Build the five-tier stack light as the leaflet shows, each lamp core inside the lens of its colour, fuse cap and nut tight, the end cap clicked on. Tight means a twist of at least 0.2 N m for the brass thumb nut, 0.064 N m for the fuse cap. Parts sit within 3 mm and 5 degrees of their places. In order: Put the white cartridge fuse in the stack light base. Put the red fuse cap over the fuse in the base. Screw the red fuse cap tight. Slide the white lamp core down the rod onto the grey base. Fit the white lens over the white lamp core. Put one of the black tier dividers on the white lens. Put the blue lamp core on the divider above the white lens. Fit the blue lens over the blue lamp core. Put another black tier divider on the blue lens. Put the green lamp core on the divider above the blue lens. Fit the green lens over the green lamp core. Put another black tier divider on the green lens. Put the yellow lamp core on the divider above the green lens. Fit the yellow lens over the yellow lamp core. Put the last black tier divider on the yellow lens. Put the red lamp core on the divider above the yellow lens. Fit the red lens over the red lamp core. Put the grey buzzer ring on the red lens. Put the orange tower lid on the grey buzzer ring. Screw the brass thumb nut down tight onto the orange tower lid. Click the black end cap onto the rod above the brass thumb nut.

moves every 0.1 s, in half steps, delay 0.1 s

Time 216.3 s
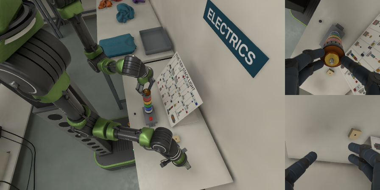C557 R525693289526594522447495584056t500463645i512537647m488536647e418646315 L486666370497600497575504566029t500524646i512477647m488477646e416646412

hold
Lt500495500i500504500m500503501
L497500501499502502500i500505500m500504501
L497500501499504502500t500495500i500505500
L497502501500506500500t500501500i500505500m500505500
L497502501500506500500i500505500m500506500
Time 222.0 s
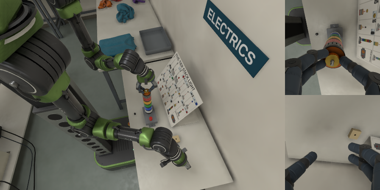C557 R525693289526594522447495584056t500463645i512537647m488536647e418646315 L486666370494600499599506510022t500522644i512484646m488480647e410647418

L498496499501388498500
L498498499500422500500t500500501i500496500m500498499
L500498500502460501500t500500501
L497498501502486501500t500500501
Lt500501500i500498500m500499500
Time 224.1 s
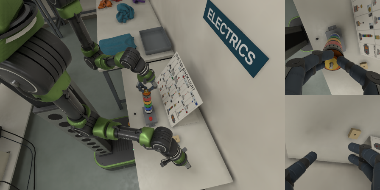C557 R526693290526594522447495584056t500463645i512537647m488536647e418646315 L486666371495600502596505471009t500516644i512497641m488481647e409647420

Li500496502
hold
L494500495498502499500
hold
hold
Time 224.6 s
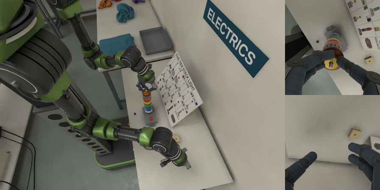C557 R526693290526594522447495584056t500463645i512537647m488536647e418646315 L487666371496600502593505464010t500515644i512495642m488481647e408647420

L495498498t500491497i500499501m500512496
L497498501t500501500i500501500m500501500
Lt500502500i500498500m500499500
L497498501502500501500t500503500i500497500m500498500
Lt500503500i500495501m500497500
Li500495501m500497500
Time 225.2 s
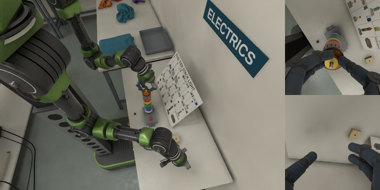C557 R525693289526594522447495584056t500463645i512537647m488536647e418646315 L486666371496600502593505464015t500519644i512494642m488479647e408647420

Li500496501
L498500499498494499500t500499500i500496501
L496500498498460499500i500497500
L495498498500422500500i500499500
L495498498500394500500
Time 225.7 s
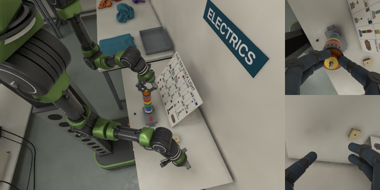C557 R525693289526594522447495584056t500463645i512537647m488536647e418646315 L486666371495600501599505484020t500519644i512488643m488477647e409647419

L495496496501384498500
L495496496501382498500
L496496494501388498500
L498498495501420498500i500501500
L498498495501458498500
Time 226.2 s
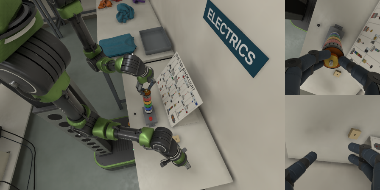C557 R525693290526594522447495584056t500463645i512537647m488536647e419646315 L485666371496600497580505560019t500519644i512490642m488477647e415646413

L501498494
L502498495500496500500
hold
hold
L504498491498502499500t500498501i500496504m500507499
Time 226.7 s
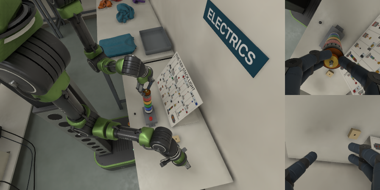C557 R525693290526594522447495584056t500463645i512537647m488536647e418646315 L485666371496600497575504566019t500519644i512490642m488477647e416646413

L506498487
L507500485497504501500
L508502486497506501500t500503500i500498503m500501499
L508504488498506499500i500499503
L508506488498512499500t500502500
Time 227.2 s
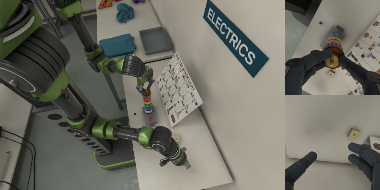C557 R525693290526594522447495584056t500463645i512537647m488536647e418646315 L485665371495600497577505564017t500521645i512492644m488481646e417646412

L508506488498544499500i500499503
L509506491498578499500i500500502m500499500
L509506491498604499500
L508506493496612498500i500503501
L505504494496616498500t500496499i500505498m500502500
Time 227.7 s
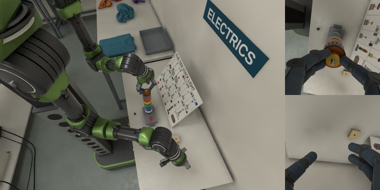C557 R525693289526594522447495584056t500463645i512537647m488536647e418646315 L485666370494600500597506524021t500521645i512487647m488481646e414647415

L504504495497610497500t500489496i500514493m500509497
L503502497497580497500t500481492i500520491m500515495
Lt500481491i500523489m500515494
Lt500482492i500525489m500512496
Lm500511496
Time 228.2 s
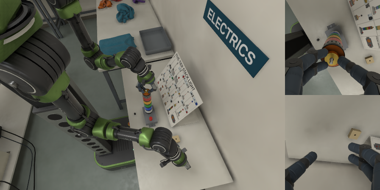C557 R525693289526594522447495584056t500463645i512537647m488536647e418646315 L486666369494600502594506466015t500517644i512484648m488486645e410647419

Li500524490
Lt500483493
L502500496t500491497i500513496m500506498
L502498495500500500500t500500499i500501500m500501500
L502496495499480502500t500502500i500499500m500499500
L502498496500442500500t500503500i500498500m500497500
L499498497500408500500t500503500i500498499
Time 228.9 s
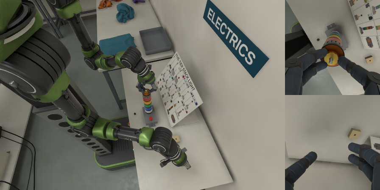C557 R525693289526594522447495584056t500463645i512537647m488536647e418646315 L486666369493600501596507472020t500519643i512481648m488483646e411647418

L498498499501388498500m500498499
L497496501501382498500t500499500m500499500
L497496501502382496500
L497498503502402496500t500499501i500498500m500499501
L497498501501440498500t500500501i500496500
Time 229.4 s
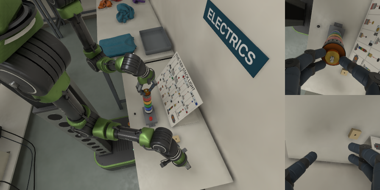C557 R526693289526594522447495584056t500463645i512537647m488536647e418646315 L486666369495600496586506551023t500520644i512480647m488481645e416646413

Lm500499500
hold
hold
hold
L495500506502502501500t500502501i500507499m500503501
L493500510503504499500
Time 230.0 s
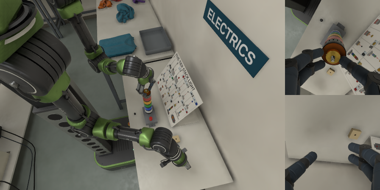C557 R525693289526594522447495584056t500463645i512537647m488536647e418646315 L486666369496600496575505566026t500521645i512476647m488480645e417646412

L493500510503504499500i500507499
L496502505500506500500i500506499m500504500
L497502503500506500500i500505500m500505500
L499502502500512500500i500505500m500499500
L498504504500542500500t500497499i500501499m500502499
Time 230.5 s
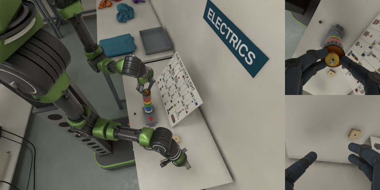C557 R525693289526594522447495584056t500463645i512537647m488536647e418646315 L486666370496600497578505563022t500523646i512484647m488483647e416646413

L498504504500576500500t500490497i500506497m500507497
L498504504500602500500t500483494i500512495m500513495
L499502502500612500500t500480491i500516493m500517493
L499502502498616499500
L497500501498610499500i500514494m500518493
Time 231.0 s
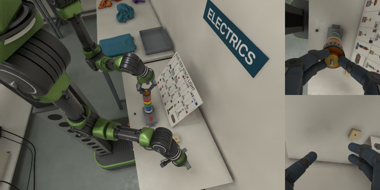C557 R526693289526594522447495584056t500463645i512537647m488536647e419646315 L486666370494600501600505507015t500518644i512487645m488484646e410647418

L497500497496578498500i500511496
L497500497499542497500t500482493i500507498m500520492
hold
Li500510496
hold
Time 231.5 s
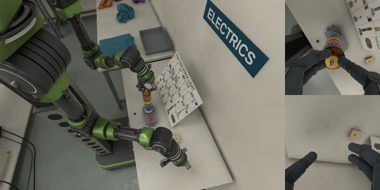C557 R525693289526594522447495584056t500463645i512537647m488536647e418646315 L486666370496600502594505465014t500518644i512489645m488483646e408647420

hold
L496500498499462502500
L495500498500426500500
L497500497500430500500
Li500508497
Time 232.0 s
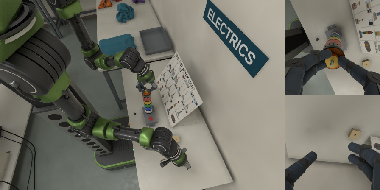C557 R525693289526594522447495584056t500463645i512537647m488536647e418646315 L486666370495600502598505482014t500518644i512490645m488483646e409647419

hold
Lm500522491
hold
Li500505498
L497498497t500491497i500503499m500511496
L497498501t500501500i500501500m500501500
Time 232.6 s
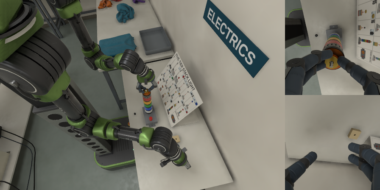C557 R525693290526594522447495584056t500463645i512537647m488536647e418646315 L486666371495600501600505499013t500517644i512492644m488483647e410647418

L497498503500502500500t500502500i500499500m500499500
Lt500503500i500497500m500497500
Lt500503500i500496500m500497500
Li500496500
L498498499500478500500i500497500
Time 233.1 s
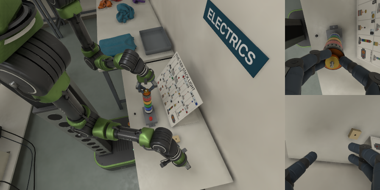C557 R525693289526594522447495584056t500463645i512537647m488536647e418646315 L486666371495600501600505498021t500521644i512488644m488479647e410647419

L498498499500438500500
L497496497500404500500i500498500m500499500
L498496495501386498500t500498500i500498500
L498496495501404498500i500496501
L500496496501440498500i500496501
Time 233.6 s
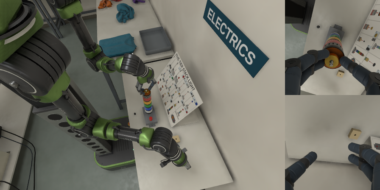C557 R526693289526594522447495584056t500463645i512537647m488536647e418646315 L486666370495600498586505551022t500521644i512485645m488478647e414647415

L498498499
Li500498500
hold
hold
Li500501500
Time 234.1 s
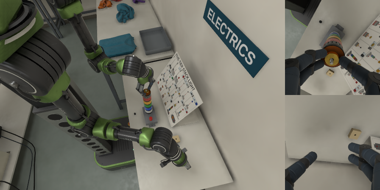C557 R525693289526594522447495584056t500463645i512537647m488536647e418646315 L486666370496600497575505565023t500520644i512482645m488478647e417646412

Lt500498502i500502502m500506500
hold
L497500501500502500500t500503501i500503501
L497502501500504500500i500505500m500506500
L497502501500506500500t500497499i500502499m500502499
L497502501500506500500t500487496i500508497m500508497
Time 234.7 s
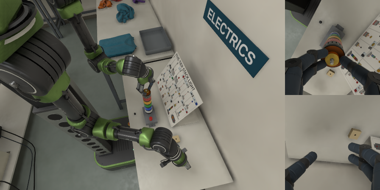C557 R525693289526594522447495584056t500463645i512537647m488536647e418646315 L486666370496600498577505564021t500522645i512484647m488484647e417646412

L499502502498514499500t500479492i500513494m500514494
L498502504498546499500t500477490i500517493m500518493
L497502503500580500500i500517493m500517493
L497502503500604500500
L497502503501612498500
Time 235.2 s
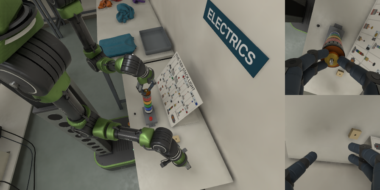C557 R526693289526594522447495584056t500463645i512537647m488536647e418646315 L486666370495600499593505538015t500517644i512485646m488485646e414647415

L497500501498616499500
L497500501498608499500
L497500501498576499500
hold
hold
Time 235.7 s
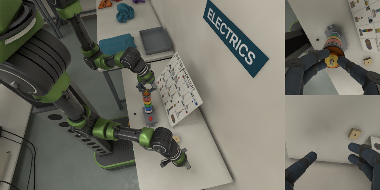C557 R526693289526594522447495584056t500463645i512537647m488536647e418646315 L486666370495600502594505466015t500517644i512487646m488484646e409647420

hold
hold
Lt500486495i500510496m500512496
L497498501500494500500t500496499i500503499m500504499
L497498503500460500500t500501500i500499500m500499500
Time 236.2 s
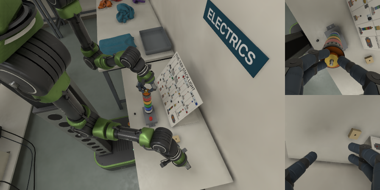C557 R525693289526594522447495584056t500463645i512537647m488536647e418646315 L486666370495600502594505466016t500518644i512486646m488484647e408647420

L497498503500424500500t500502500i500498500m500498500
L497498501500398500500t500503500i500497500m500497500
L497498501501386498500t500503500i500496500m500497500
L497498501501382498500
L496496498501388498500
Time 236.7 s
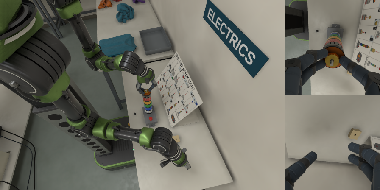C557 R525693289526594522447495584056t500463645i512537647m488536647e418646315 L486666370495600498593505536024t500522645i512482646m488480647e413647416

L498496499501422498500i500496500m500497500
L498496499502458501500
L497498501502486501500
Lt500501501i500498501
hold
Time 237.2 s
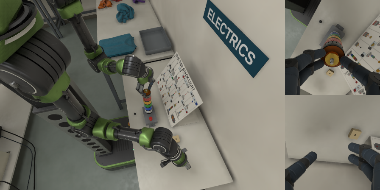C557 R525693289526594522447495584056t500463645i512537647m488536647e418646315 L486665370496600497575504566028t500523645i512478647m488477647e417646412

hold
L497500501500502500500t500495500i500506500m500506500
hold
L497502501500504500500t500495500i500506500m500506500
Lt500499500i500506500m500506500
L497502501t500501500i500506500m500502500
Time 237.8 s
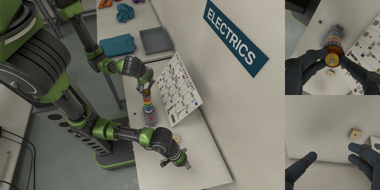C557 R526693289526594522447495584056t500463645i512537647m488536647e418646315 L486666370496600498576504565020t500520646i512483647m488482647e416646412

L497504501500504500500t500498499i500502499m500502499
L499502502500506500500t500489497i500506497m500508497
L499498502500510500500t500481492i500512494m500514494
L499498502498530499500t500477490i500517493m500518493
L497496501498552499500m500518492
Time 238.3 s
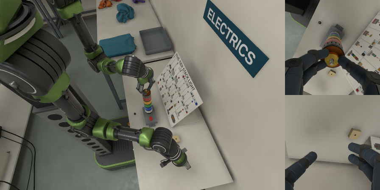C557 R526693289526594522447495584056t500463645i512537647m488536647e418646315 L486666370496600498581504558016t500517645i512485646m488484647e416646413

L497496503500568500500i500517493
L497498503500570500500
L497498503500550500500m500516493
L497498501
L497498501498510499500
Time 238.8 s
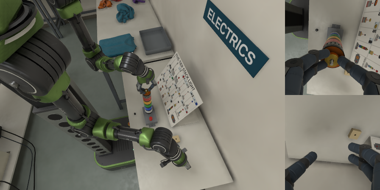C557 R525693289526594522447495584056t500463645i512537647m488536647e418646315 L486666370495600499597505523015t500517644i512487646m488484646e412647416

hold
hold
hold
L497498501500500500500t500489496i500508497m500509497
Lt500499500i500501500m500501500
Lt500502500i500499500m500499500
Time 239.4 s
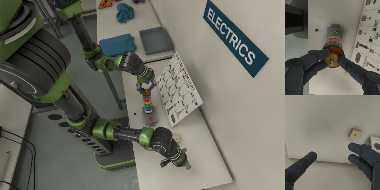C557 R526693289526594522447495584056t500463645i512537647m488536647e418646315 L486666370495600499597505522015t500518645i512486646m488484646e412647417

L497498501500500500500t500503500i500497500m500497500
L497498501501492498500t500503500i500496500m500496500
L498498499502484496500t500508500i500489500m500491500
L498498499502476495500t500517501i500481500m500483500
L498498499502472496500t500514501
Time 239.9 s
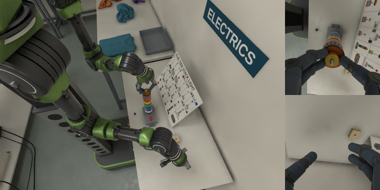C557 R526693289526594522447495584056t500463645i512537647m488536647e418646315 L486666370496600499596504528029t500524645i512479647m488477647e412647416

L497498501501468498500t500509500
L497500501500468500500
L497500501500468500500
L497500501500468500500t500501500
L497502501500470500500
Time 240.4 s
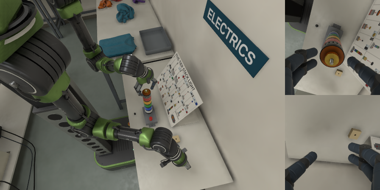C557 R525693289526594522447495584056t500463645i512537647m488536647e418646315 L486666370498600499587503549054t500536645i512465647m488464647e414646414

L497506501500472500500
L497512501500476500500
L497514501500482500500
L497516501500488500500
L497514501
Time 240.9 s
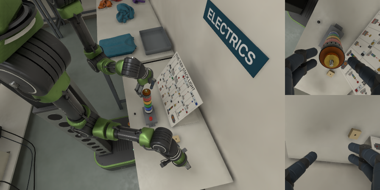C557 R525693289526594522447495584056t500463645i512537647m488536647e418646315 L486668370498600499577503564055t500537645i512465647m488464647e415646413

L497510501
hold
hold
hold
Lt500496500i500504500m500505500
L497498501500502500500t500495500i500505500
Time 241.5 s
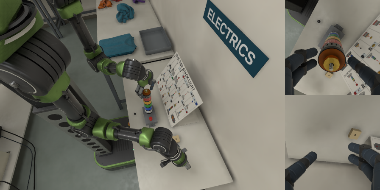C557 R525693289526594522447495584056t500463645i512537647m488536647e418646315 L486669370498600498575503566055t500537645i512465647m488464647e415646413

L497500501t500495500i500505500m500505500
Lt500495500i500505500m500506500
L497502501500502500500t500495500i500505500m500506500
L497502501500506500500t500501500i500501500m500502500
L499502502500526500500t500492498i500506499m500506498
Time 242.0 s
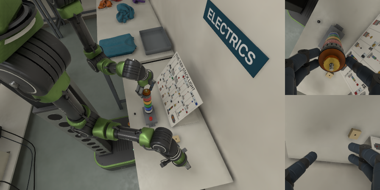C557 R525693289526594522447495584056t500463645i512537647m488536647e418646315 L486670370498600499576503565044t500532646i512470647m488470647e415646413

L498500504500542500500t500483495i500512497m500513497
L498500504499538497500t500476492i500518495m500517495
Li500519495m500517495
Lt500478493i500519495m500519495
L497500503500504500500
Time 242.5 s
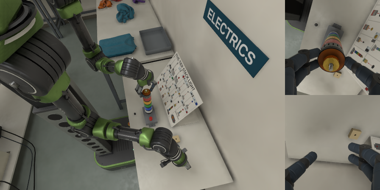C557 R526693289526594522447495584056t500463645i512537647m488536647e418646315 L486670370498600498588502548040t500528644i512471647m488471646e413647416

hold
hold
hold
L497500503500530500500
L497500501500554500500
L497500501500552500500
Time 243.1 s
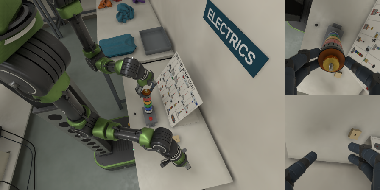C557 R526693289526594522447495584056t500463645i512537647m488536647e418646315 L486670370498600499590503544040t500528644i512471647m488471646e412647416

L497500503
hold
hold
hold
L496500505500502500500t500484495i500516496m500514496
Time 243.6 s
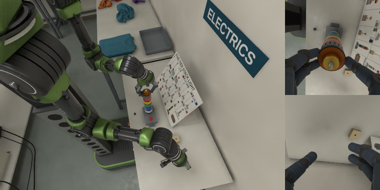C557 R526693289526594522447495584056t500463645i512537647m488536647e418646315 L486669369497600499597503524041t500529644i512470647m488472647e411647418

L497500503500500500500t500494499i500505499m500504499
L497498503500498500500t500501500i500499500m500499500
L497496503500494500500t500502500i500498500m500497500
L496490505500474500500t500502500i500498500m500497500
L497482503499452502500t500501500
L497478503499436502500
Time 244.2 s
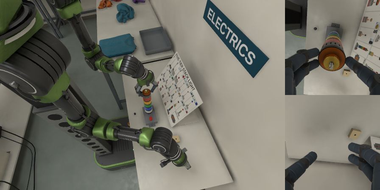C557 R525693289526594522447495584056t500463645i512537647m488536647e418646315 L486669370497600499595503530046t500532645i512468647m488469647e411647417

L497480503499432502500
L497486503499450502500t500501500m500499500
hold
L497496501t500502501
hold
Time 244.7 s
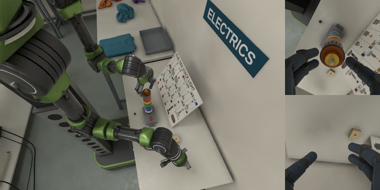C557 R526693289526594522447495584056t500463645i512537647m488536647e418646315 L486666370497600497576505565048t500533645i512467647m488468647e416646412

hold
Lt500495500i500505500m500505500
hold
Lt500495500i500505500m500505500
Lt500495500i500505500m500505500
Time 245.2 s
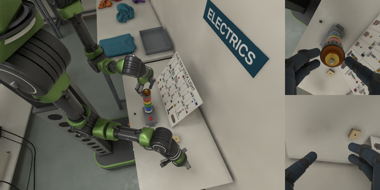C557 R525693289526594522447495584056t500463645i512537647m488536647e418646315 L486666370496600497576505565041t500530645i512471647m488472647e417646412

Lt500495500i500505500m500505500
Lt500495500i500505500m500505500
Lt500495500i500505500m500505500
Lt500495500i500505500m500505500
Lt500495500i500505500m500505500
